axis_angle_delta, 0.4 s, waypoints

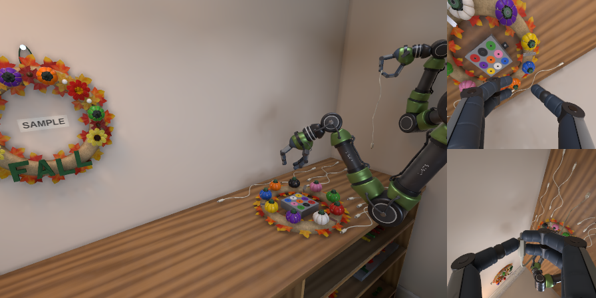R 533 -243 601, 63 39 -67, -65 -21 -73, 5, tips 0 -12 128, 12 9 129, -12 11 130. L 547 348 252, 38 5 -92, 56 78 27, 30, tips 0 24 145, 12 -23 147, -12 -23 146. Base. Camera -93 1071 630, 81 -49 -31, -53 -85 -3

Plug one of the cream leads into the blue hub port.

right position: 0.0 -0.1 0.0; gripper: 0.0; thumb: 0.0 0.8 -0.5; index: 0.0 -0.5 -0.2; middle: 0.0 -0.9 -0.5
left position: 0.0 -0.1 0.1; rotation: 0.34 -0.49 -0.81 0.3; gripper: 3.1; thumb: 0.0 0.0 0.0; index: 0.0 0.0 0.0; middle: 0.0 0.0 0.0
base: 0.0 0.0 0.0
